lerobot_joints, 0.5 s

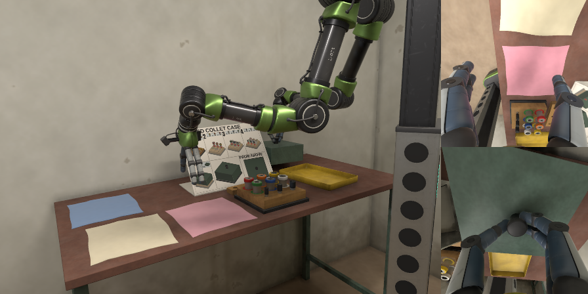R joints 21 17 80 40 -101 87, 556 -325 154, 0 0 -100, -20 -98 0, 14, tips 0 -15 144, 12 16 146, -12 17 146. L joints 43 11 95 38 -93 111, 467 491 193, 0 0 -100, 85 -53 0, 126, tips 0 75 145, 12 -74 147, -12 -74 147. Torso joints 832. Base. Camera -179 1237 474, 56 -80 -20, -82 -57 -4
{"right_j1.pos": 20.8, "right_j2.pos": 16.9, "right_j3.pos": 79.7, "right_j4.pos": 40.4, "right_j5.pos": -100.7, "right_j6.pos": 87.1, "right_grip.pos": 11, "right_thumb_x.pos": 0.0, "right_thumb_y.pos": -14.8, "right_thumb_z.pos": 143.5, "right_index_x.pos": 11.5, "right_index_y.pos": 16.3, "right_index_z.pos": 145.8, "right_middle_x.pos": -11.5, "right_middle_y.pos": 17.2, "right_middle_z.pos": 146.0, "left_j1.pos": 43.5, "left_j2.pos": 10.7, "left_j3.pos": 94.8, "left_j4.pos": 38.4, "left_j5.pos": -92.7, "left_j6.pos": 110.9, "left_grip.pos": 100, "left_thumb_x.pos": 0.0, "left_thumb_y.pos": 75.2, "left_thumb_z.pos": 145.4, "left_index_x.pos": 11.5, "left_index_y.pos": -74.1, "left_index_z.pos": 146.5, "left_middle_x.pos": -11.5, "left_middle_y.pos": -74.1, "left_middle_z.pos": 146.5, "t1.pos": 832.3, "forward.pos": 0.0, "left.pos": 0.0, "turn_left.pos": 0.0}

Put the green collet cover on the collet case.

{"right_j1.pos": 20.9, "right_j2.pos": 15.3, "right_j3.pos": 84.5, "right_j4.pos": 40.8, "right_j5.pos": -103.3, "right_j6.pos": 89.1, "right_grip.pos": 0, "right_thumb_x.pos": 0.0, "right_thumb_y.pos": -3.0, "right_thumb_z.pos": 138.7, "right_index_x.pos": 11.5, "right_index_y.pos": 6.6, "right_index_z.pos": 142.4, "right_middle_x.pos": -11.5, "right_middle_y.pos": 5.3, "right_middle_z.pos": 141.8, "left_j1.pos": 43.5, "left_j2.pos": 10.6, "left_j3.pos": 94.9, "left_j4.pos": 38.4, "left_j5.pos": -92.7, "left_j6.pos": 110.8, "left_grip.pos": 100, "left_thumb_x.pos": 0.0, "left_thumb_y.pos": 75.2, "left_thumb_z.pos": 145.4, "left_index_x.pos": 11.5, "left_index_y.pos": -74.1, "left_index_z.pos": 146.5, "left_middle_x.pos": -11.5, "left_middle_y.pos": -74.1, "left_middle_z.pos": 146.5, "t1.pos": 832.4, "forward.pos": 0.0, "left.pos": -0.1, "turn_left.pos": 0.0}
